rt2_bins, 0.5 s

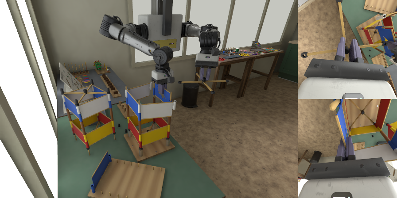R 597 -303 313, 0 0 -100, 4 -100 0, 2. L 705 -143 391, 37 -29 -88, -62 -79 1, 14. Camera 1247 -675 676, -80 37 -48, 42 91 -1

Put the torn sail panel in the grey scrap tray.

0 128 128 189 128 128 126 255 128 128 128 128 128 128 255
